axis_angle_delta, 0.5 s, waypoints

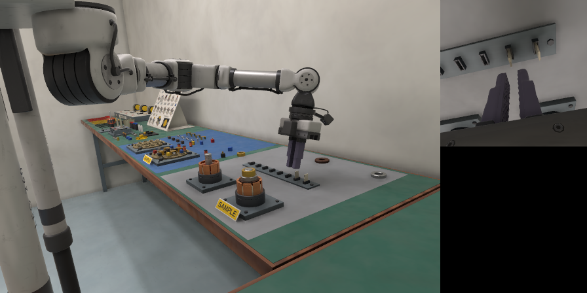R 720 35 56, -25 -2 -97, 9 -100 0, 12. Base. Camera 224 -599 305, 40 89 -23, 90 -42 -8

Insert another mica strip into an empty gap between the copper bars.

position: 0.0 0.1 -1.7; rotation: 0.01 -0.97 0.24 0.4
base: 0.0 0.0 0.0
